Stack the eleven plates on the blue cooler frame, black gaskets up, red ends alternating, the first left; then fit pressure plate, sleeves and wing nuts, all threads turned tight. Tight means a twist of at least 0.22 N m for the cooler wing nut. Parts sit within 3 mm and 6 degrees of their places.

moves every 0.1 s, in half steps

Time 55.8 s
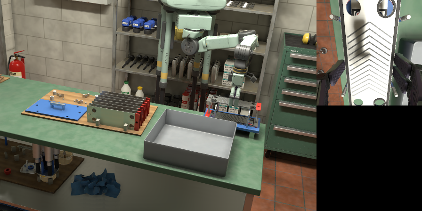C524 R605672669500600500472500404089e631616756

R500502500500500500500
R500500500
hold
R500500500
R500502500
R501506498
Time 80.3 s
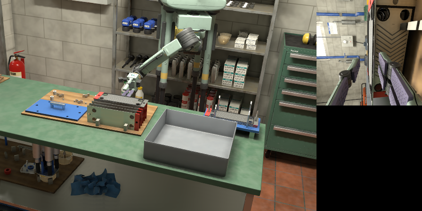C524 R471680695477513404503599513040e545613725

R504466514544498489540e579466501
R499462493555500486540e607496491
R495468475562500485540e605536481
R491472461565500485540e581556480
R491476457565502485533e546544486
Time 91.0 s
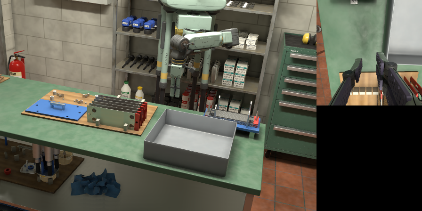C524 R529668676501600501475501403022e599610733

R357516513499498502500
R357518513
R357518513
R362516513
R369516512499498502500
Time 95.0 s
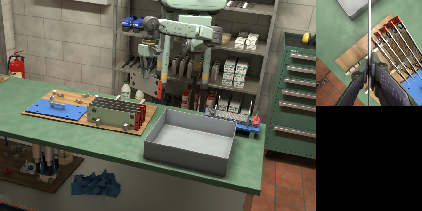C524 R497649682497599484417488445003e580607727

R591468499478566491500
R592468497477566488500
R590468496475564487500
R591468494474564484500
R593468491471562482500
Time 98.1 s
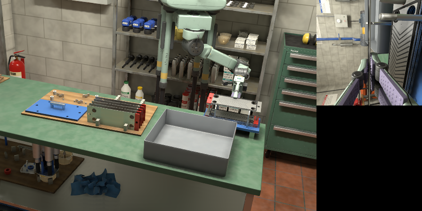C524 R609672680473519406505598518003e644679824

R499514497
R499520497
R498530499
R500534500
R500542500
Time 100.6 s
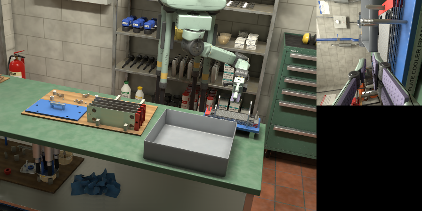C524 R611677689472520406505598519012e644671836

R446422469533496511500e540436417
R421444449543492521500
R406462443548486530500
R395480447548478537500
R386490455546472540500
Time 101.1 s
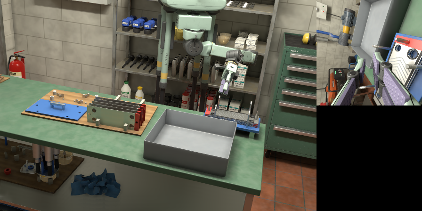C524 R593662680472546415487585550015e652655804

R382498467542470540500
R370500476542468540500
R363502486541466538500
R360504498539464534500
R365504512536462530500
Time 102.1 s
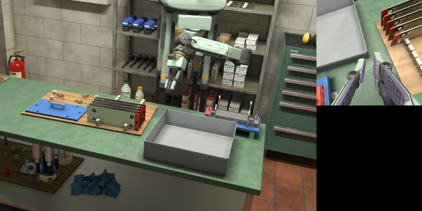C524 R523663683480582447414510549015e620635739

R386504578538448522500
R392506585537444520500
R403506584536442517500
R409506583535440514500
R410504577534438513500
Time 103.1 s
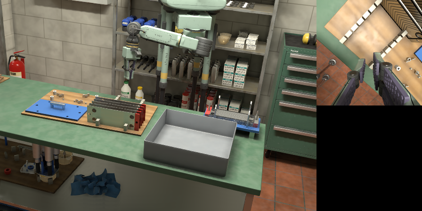C524 R470665716495599487418489444015e561621721

R386504519521436500500
R396504517516442499500
R419502512512454499500
R447502506507468499500
R475502500
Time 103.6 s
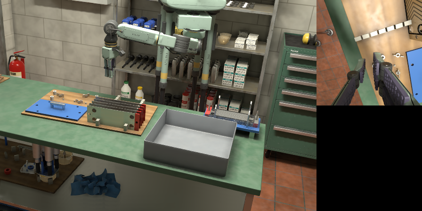C524 R447666720501600500451500413015e535621725

hold
R501500498499500502500
R501500498
R500500500 B501500501
B503495508
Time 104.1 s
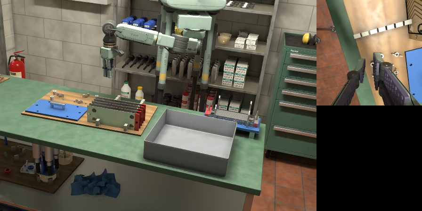C524 R446666719500600500453500412015e534621725

B508487521
B515477536
B521470547
B524465554
B524464555
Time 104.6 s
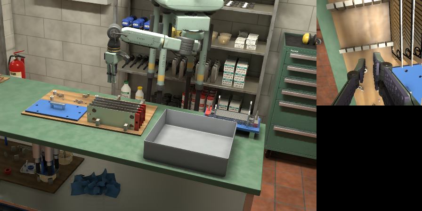C524 R455666697500600500464500407015e542621714

B522467552
B518473543
B513481531
B507490516
hold
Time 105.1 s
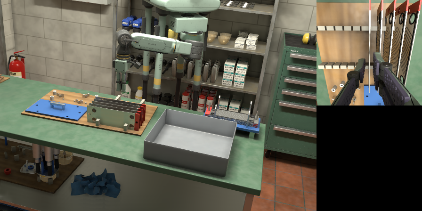C524 R467666674500600500477500403015e552621703

hold
hold
hold
hold
hold
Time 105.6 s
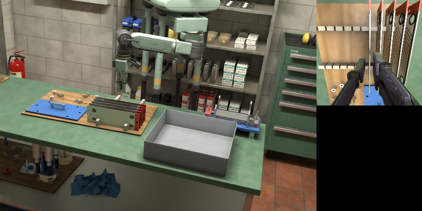C524 R467666675500600500477500403015e552621704

R497516501
R495534502
R493550501
R494554499
R497556501
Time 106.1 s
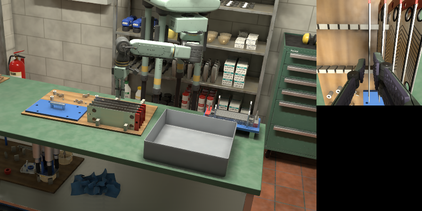C524 R466677675500600500477500403015e551625703

R498552499
R500540500
R500528500
R500514500
R500504500500500500485
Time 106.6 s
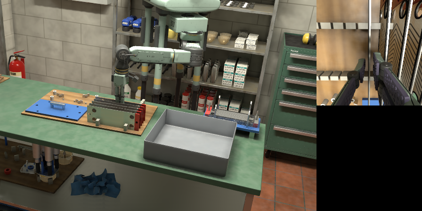C524 R466684675500600500477500403015e552629702

hold
hold
hold
hold
hold
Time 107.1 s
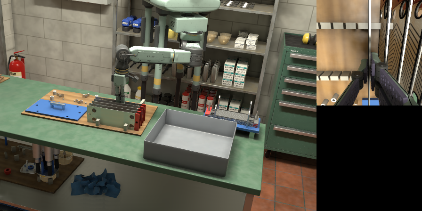C524 R466684675500600500477500403004e552629702

hold
hold
R500496500
R500482500
R500462500
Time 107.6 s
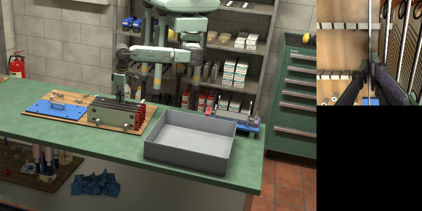C524 R466683675500600500477500403003e552629702

R500432500
R500408500500502500500
R500400500498510499500
R499414502497522501500
R500436500494540499500
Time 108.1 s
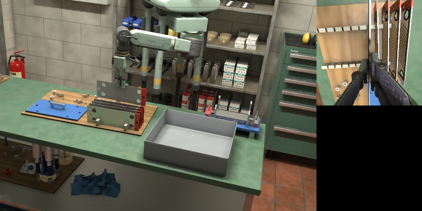C524 R466661675500600498467498406003e550618704

R500456500491556500500
R500474500488564498500
R500476500485568499500e513496500
R502480501481568497500
R502480501480568494500
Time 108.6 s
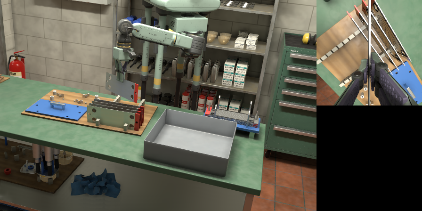C524 R466654675497599486420489441003e552615705

R500480500477568492500
R497482501479562493500
R500488500485542494500
hold
R500498500
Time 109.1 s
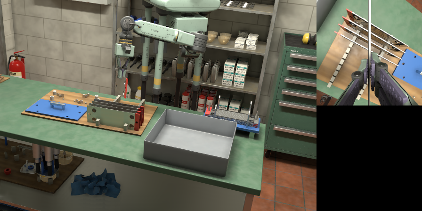C524 R466651675495597475404488474003e556613706

hold
hold
hold
R499500502
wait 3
R500490500487526495500
R500482500474552489500
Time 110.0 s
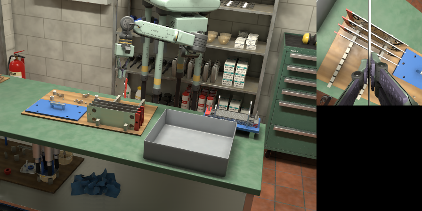C524 R466651675494596473403489480003e556612706

R502478501468564483500
R500480500469562481500
R500482500468560479500e520492504
R500486500467556478500e516514495
R501494498464554474500e516514495
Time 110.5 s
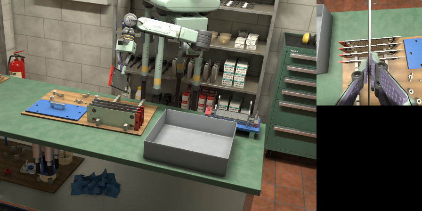C524 R466646675489586450407508535003e561610707

R501500498463552471500
R500506500461550468500e514512496
R499514502461548468500
R500528500460546465500e513510498
R501534498457542461500e510518494
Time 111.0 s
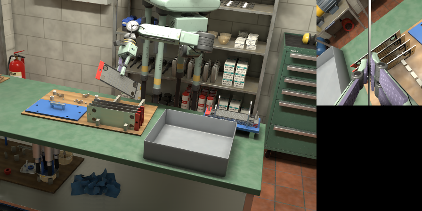C524 R466649675484568429437549561003e565612707

R500542500455540460500e503516495
R499548502454536458500e496498500
R500550500454532458500
R499554502453528457500
R500564500448522461500
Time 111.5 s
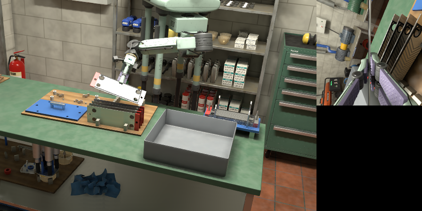C524 R466659675481545413477584549003e562612706

R500570500447516467500
R500572500450510478500
R499566502459506487500e417520499
R501554503473504495500e423500509
R500538500485502499500e439490513
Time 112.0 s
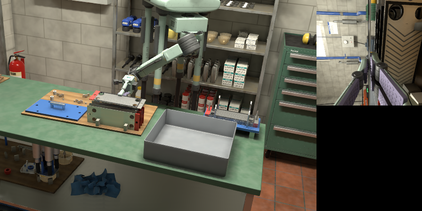C524 R466678675476508403501600508003e544615706

R503524499e466496509
R500516500
R500508500
hold
hold
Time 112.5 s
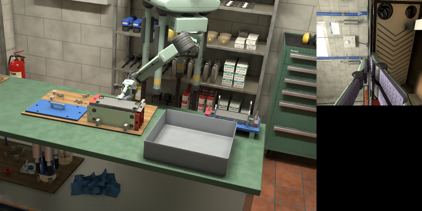C524 R466682675476507403501600507003e539615707

R500498500500500500520
hold
R500500500
hold
hold
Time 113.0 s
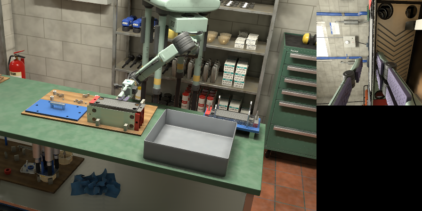C524 R466682675476507403501600507026e539615707

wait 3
R501502503
R502502508
R504500518501500498540
R506494531505500498540
R508486536514500496540
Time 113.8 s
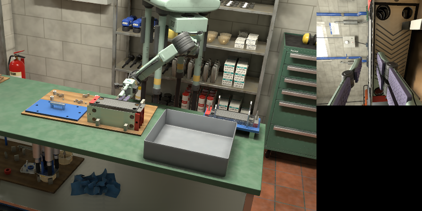C524 R466682679476508403502600508032e539615707

R508474527529498493540
R504466514542498488540e579466501
R498462495555498486540e609498490
R494466477562500485540e612538480
R491472461565500485537e585560480
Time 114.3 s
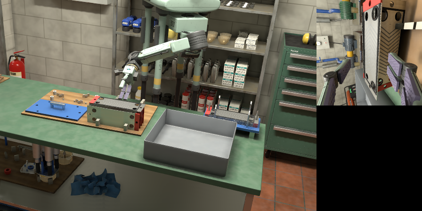C524 R467674680481547414511588546075e558612706

R491476457565500485500e548546487
R491484457565500485500e513526493
R490488459565500485500e488518493
R491498466564500486500
R491506470564500486500
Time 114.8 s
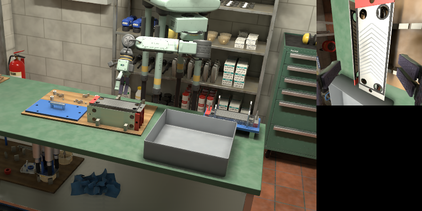C524 R465670670490589455520546586103e561620704

R493510474562502485500e437518496
R495510475558500485500e426516499
R496508482544500489500e436514502
R497504489528500494500
R499502493513500498500
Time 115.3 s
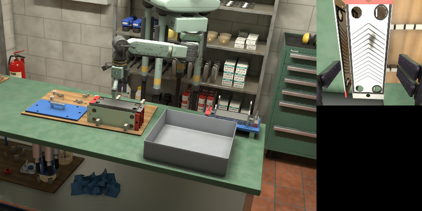C524 R463672665500600498523502597104e545625703

hold
hold
hold
hold
hold
R499500497
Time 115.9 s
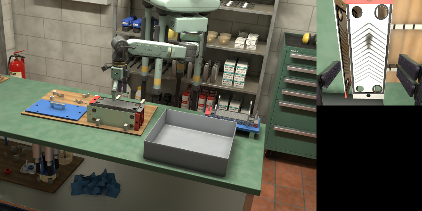C524 R463672664500600499523501597104e544625703

hold
hold
hold
R500512500501500498500
R500524500
R500536500
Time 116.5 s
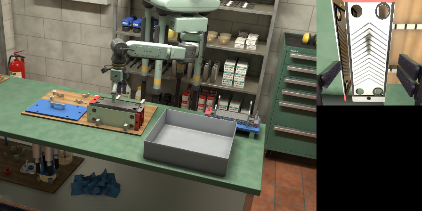C524 R463675664501600500523500597104e543626703

R500540500502500501500
R500536500
R500524500
R500510500
R500504500500500500476
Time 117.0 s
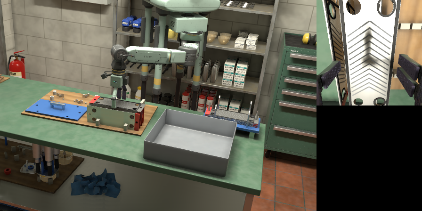C524 R463681664500600501523499597104e544630702

hold
hold
hold
hold
hold
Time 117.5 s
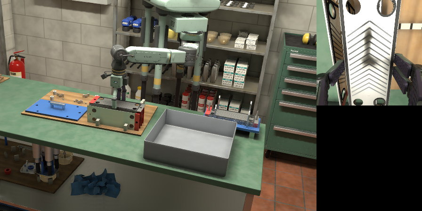C524 R463682664500600501523499597090e544630702

hold
hold
R502498501
R504490500500498500500
R513478500500492500500
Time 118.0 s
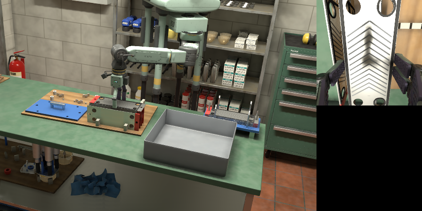C524 R464681664500600501523499597089e545629702

R536468501500478500500
R560464502500462500500
R588470501500446500500
R605478503500436500500
R612482503500432500500
